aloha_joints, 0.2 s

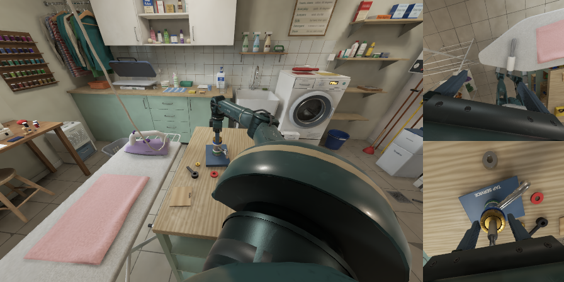R joints 58 72 -50 48 -103 91 125, 408 -676 134, 0 0 -100, -47 88 0, 61. L joints -24 137 37 88 132 -94 25, 436 322 427, 0 0 -100, 0 -100 0, 110. Torso joints 476. Base. Head -58 33. Camera 76 -76 564, 44 -71 -55, -85 -53 0
[-0.413, 2.388, 0.646, 1.538, 2.301, -1.649, 0.432, 1.00, 1.020, 1.255, -0.878, 0.830, -1.804, 1.580, 2.173, 0.55, 0.476, 0.000, 0.000, 0.000, -1.017, 0.580]

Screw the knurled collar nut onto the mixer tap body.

[-0.414, 2.388, 0.646, 1.538, 2.301, -1.649, 0.431, 1.00, 1.027, 1.257, -0.891, 0.831, -1.797, 1.576, 1.703, 0.55, 0.476, 0.000, 0.000, 0.000, -1.016, 0.580]
